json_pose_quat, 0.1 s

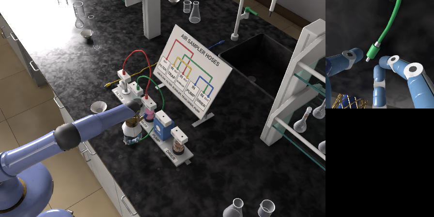R 598 224 870, -7 7 -100, 17 -98 -8, 19, tips 0 -36 147, 7 4 147, -8 4 147. Base. Camera 587 -695 2152, 12 64 -76, 98 -18 0
{"arm": {"position": [0.598, 0.224, 0.870], "rotation": [0.035, -0.995, -0.084, 0.032], "gripper": 0.019, "thumb": [0.000, -0.036, 0.147], "index": [0.007, 0.004, 0.147], "middle": [-0.008, 0.004, 0.147]}, "base": [0.000, 0.000, 0.000]}

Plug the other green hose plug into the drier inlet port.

{"arm": {"position": [0.598, 0.224, 0.868], "rotation": [0.036, -0.995, -0.085, 0.030], "gripper": 0.018, "index": [0.007, 0.004, 0.146], "middle": [-0.007, 0.004, 0.146]}}
